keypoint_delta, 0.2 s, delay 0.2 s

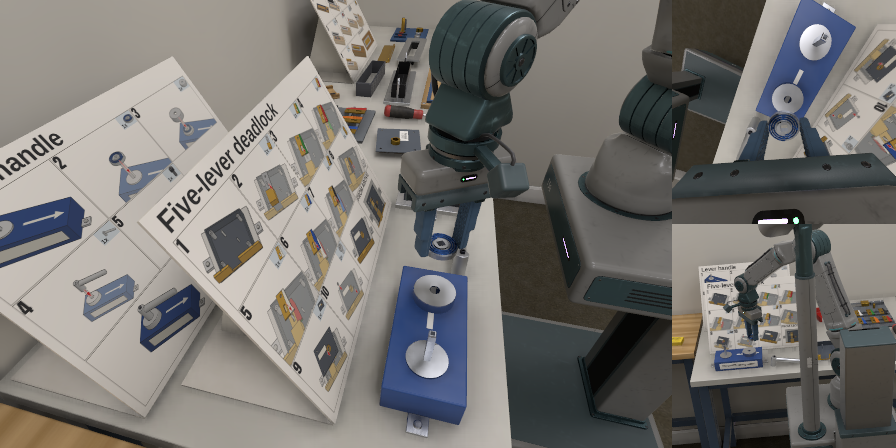R 125 326 360, 0 100 0, -96 0 -27, 41. Base. Camera 452, -1 64 77, 100 2 0

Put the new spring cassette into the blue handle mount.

R479502410490500475507499522 B500500500
